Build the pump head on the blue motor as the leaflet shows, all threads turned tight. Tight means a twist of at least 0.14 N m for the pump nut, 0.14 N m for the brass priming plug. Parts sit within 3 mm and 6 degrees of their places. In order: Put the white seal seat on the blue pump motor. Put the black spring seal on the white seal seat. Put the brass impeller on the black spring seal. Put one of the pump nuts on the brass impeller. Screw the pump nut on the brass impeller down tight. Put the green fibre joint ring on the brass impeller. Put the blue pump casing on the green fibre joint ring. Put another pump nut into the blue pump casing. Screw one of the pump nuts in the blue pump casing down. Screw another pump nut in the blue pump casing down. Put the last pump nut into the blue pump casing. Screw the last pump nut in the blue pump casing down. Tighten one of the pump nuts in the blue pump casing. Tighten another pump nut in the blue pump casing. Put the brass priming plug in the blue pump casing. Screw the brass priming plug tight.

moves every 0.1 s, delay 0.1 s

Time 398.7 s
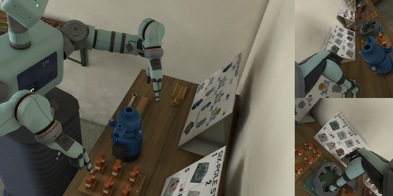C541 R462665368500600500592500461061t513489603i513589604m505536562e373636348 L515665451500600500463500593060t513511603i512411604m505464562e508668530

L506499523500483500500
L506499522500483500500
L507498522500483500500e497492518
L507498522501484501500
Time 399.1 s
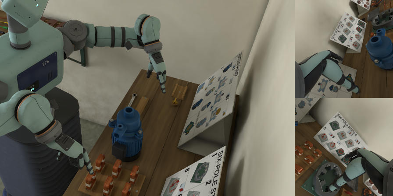C541 R462665368500600500592500461061t513489603i513589604m505536562e373636348 L519665461500600499440501580060t513511603i512411604m505464562e507664541

L506498522501483501500
L505498521500484500500
L502498514500491499500
L500498505500497500500
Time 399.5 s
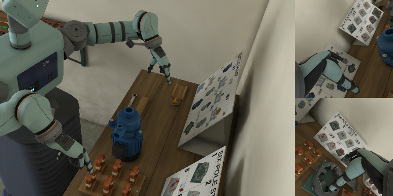C541 R462665368500600500592500461061t513489603i513589604m505536562e373636348 L521665469500600500423500563060t513511603i512411604m505464562e504659549

hold
hold
hold
hold
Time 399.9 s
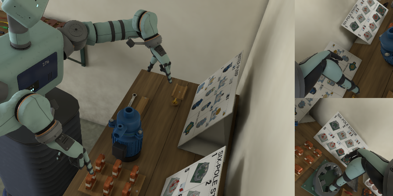C541 R462665368500600500592500461061t513489603i513589604m505536562e373636348 L521665470499600500422500562060t513511603i512411604m505464562e504659549

L498499500
hold
hold
hold
B499498504
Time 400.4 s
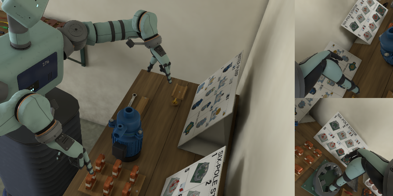C541 R462665368500600500592500461061t513489603i513589604m505536562e373636348 L521665470499600500422500563060t513511603i512411604m505464562e504659549

B495492516
B490484532
B486476547
B483470557
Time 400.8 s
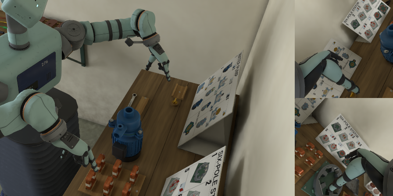C541 R466665371499600500595501468061t513489603i513589604m505536562e378636343 L518666477499600499418500557060t513511603i512411604m505464562e491658556

B482468562
B483470559
B486474551
B489481537
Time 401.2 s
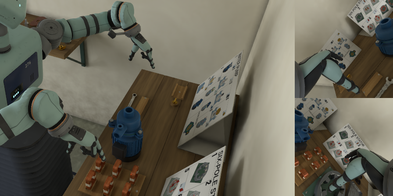C541 R469665377500600500599500486061t513489603i513589604m505536562e390636336 L501665491500600500409500541060t513511603i512411604m505464562e463659564

B494490520
hold
hold
L500499502
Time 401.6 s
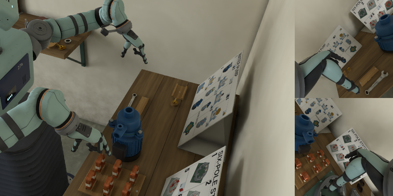C541 R472666380500600500600500491061t513489603i513589604m505536562e393636335 L498665495500600500407500536060t513511603i512411604m505464562e458659566

hold
hold
hold
hold
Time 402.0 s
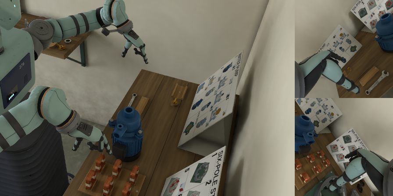C541 R472665380500600500600500491061t513489603i513589604m505536562e393636334 L498665495500600500407500536060t513511603i512411604m505464562e458659565

hold
hold
hold
R505500513500501500500t500505501i500497501
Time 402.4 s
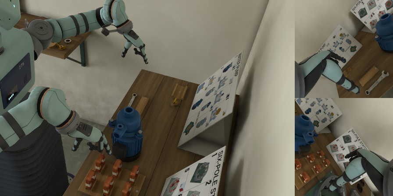C541 R472665380500600500600500491061t513489603i513589604m505536562e393636335 L498665495499600500407500536060t513511603i512411604m505464562e458659565

R511502528t500509500i500492501
R518503539500502500500t500512496i500489497
R522504547t500510494i500488492
R522504550500502499500i500488487
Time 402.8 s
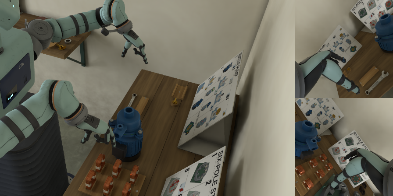C541 R478667393499600500599501488046t512499602i513578604m505536562e409635342 L498665495500600500407500536060t513511603i512411604m505464562e458659565

R521503550t501502493i500490490
R521503549500501499500i500490494
R521504549500502499500i501491498
R522506549t499498488i501492499
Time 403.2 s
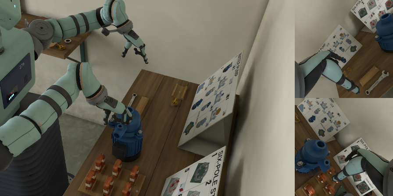C541 R488669416499600499599501486030t514509601i513565592m505536562e428633358 L498665495500600500407500536060t513511603i512411604m505464562e458659565

R522508548501501499500t500506492
R521512547501502499500t500511495i500495500
R519518544t500511497i500497500
R514525531500502498500t500510499
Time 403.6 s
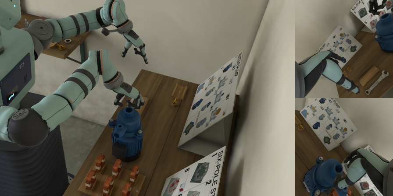C541 R498675438499600499599501483020t513514591i514557591m505536562e440635378 L498665495500600500407500536060t513511603i512411604m505464562e458659565

R507529517t500501500
R502521506t500499500i501496499m501500498
R499511500501500499500t500499500i500499500m501500500
R498505499t501504500m500500501
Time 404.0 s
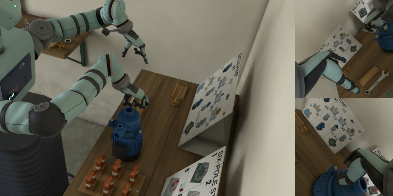C541 R501685445500600499598500481015t513518591i515555591m505536561e443640382 L498665495500600499407500536060t513511603i512411604m505464562e458659565

hold
Rt500501500i500499500
Rt500502499i501496499m500500498
R499499499t500500499i500499500m500501500
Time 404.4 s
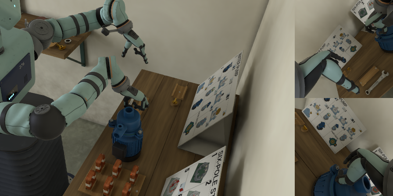C541 R501686445500600500598500481012t514521591i515555591m505536562e443641382 L498665495500600499407500536060t513511603i512411604m505464562e458659566

Rt501502500i500502500
Rt500501500m500500501
hold
hold
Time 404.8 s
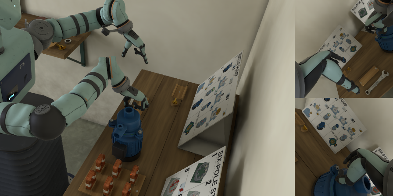C541 R501687445500600500598500481011t514523590i515556591m505536562e443641382 L498665495500600499407500536060t513511603i512411604m505464562e458659565

hold
R498498499
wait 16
R499499499500493500500
R499500499500486500500
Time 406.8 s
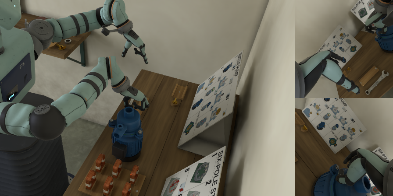C541 R501687445500600500599500486011t514523590i515556591m505536562e443642381 L498665495500600499407500536060t513511603i512411604m505464562e458659565

R500502500500484500500
R500504501501483500500
R500504502501483500500
R500504501500485500500
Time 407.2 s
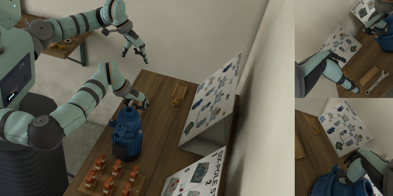C541 R502688446500600500599500512011t515523590i515556591m505536562e442647377 L498665495500600499407500536060t513511603i512411604m505464562e458659565

R500506500500491500500
R500506500
R500505499
R499504498
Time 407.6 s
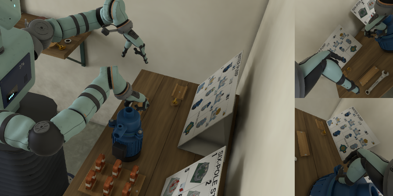C541 R502691446500600500598500519011t515523590i515556591m505536562e442650376 L498665495500600499407500536060t513511603i512411604m505464562e458659565

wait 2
Rt499500501
hold
Rt499502500i500498500
Rt499505500i500495501
hold
Ri500495500
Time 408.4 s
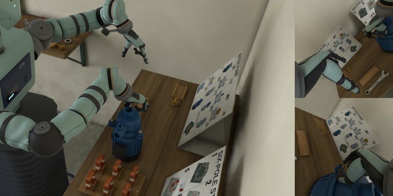C541 R502692446500600499598500519007t515525591i515554592m505536562e442651376 L498665495500600499407500536060t513511603i512411604m505464562e458659565

Ri501494500
Rt499496500i501494500
Rt499497499i500498499
Rt500504497i501495496m500500499
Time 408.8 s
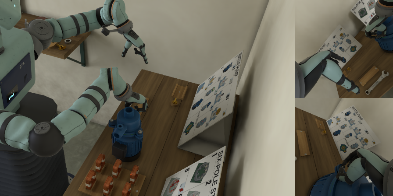C541 R502692446500600499598500519004t516526591i515549593m505536562e442651376 L498665495499600499407500536060t513511603i512411604m505464562e458659565

Rt500511494i502490493m500500497
Rt501516492i503486491
Rm500500497
R498498498501509500500t501517491i503485490m500500497
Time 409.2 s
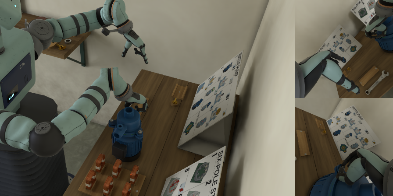C541 R502692446500600499598500519003t516527590i515548591m505536559e442651376 L498665495500600499407500536060t513511603i512411604m505464562e458659565

R498498498501519500500i503484490
R498498498500524499500m500500497
R498499498500525499500t501515492i502485491
R498499498500524500500t502517490i503484489m500500497
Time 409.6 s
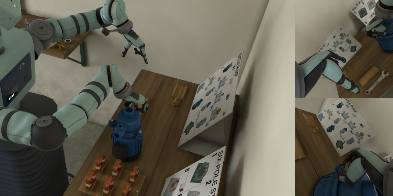C541 R502692446500600500600500491003t515527591i516548592m505536556e444646382 L498665495500600499407500536060t513511603i512411604m505464562e458659565

R498499498500524500500t501515491i502485490
R498499498500524500500t501516491m500501498
R498499498500524500500t502517490i503484489
R498499498500524500500m500501499
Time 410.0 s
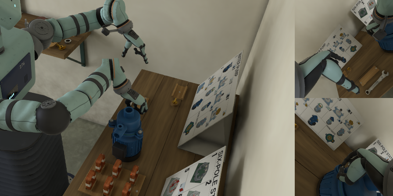C541 R502692446500600500589500455003t515527591i516548592m505537553e445640391 L498665495500600499407500536060t513511603i512411604m505464562e458659565

R497499498500524500500t502515492i502486491
R497499498499524500500t502513493i502487492
R497499498499523500500t502515491i502486491
R497499498500515499500t503517490i503484489
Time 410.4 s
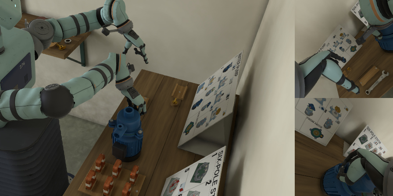C541 R502692446500600500567500426004t514527591i516548592m505538553e445636402 L498665495499600499407500536060t513511603i512411604m505464562e458658565

hold
hold
Ri503485490
R496499499
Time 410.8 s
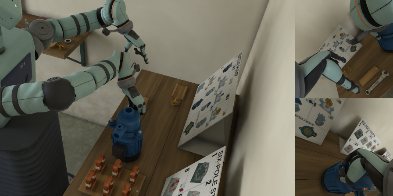C541 R502692446500600500561500421004t513527591i516548592m505538553e445635403 L498665495499600499407500536060t513511603i512411604m505464562e458658565

hold
hold
R498498499500500500500
hold
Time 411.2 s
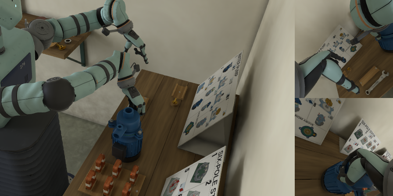C541 R502692446500600500561500421004t513527591i515548592m505538553e445635403 L498665495499600499407500536060t513511603i512411604m505464562e458658565

hold
hold
R498498499500500500500
hold
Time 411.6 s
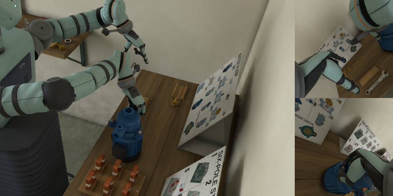C541 R502692446499600499561500421004t513527591i515548592m505538553e445635404 L498665495499600499407500536060t513511603i512411604m505464562e458658565

Rt506517490
hold
Rt504513493i502488492
Rt501505498i501496498
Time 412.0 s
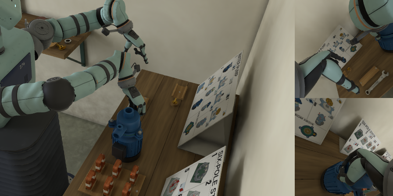C541 R502692445499600499561500421004t514527590i515548592m505538553e445635404 L498665495499600499407500536060t513511603i512411604m505464562e458658565

Rt499499500i499500500
Rt499498500i498502500
Rt500497500i499503500
Rt500497500i499503500
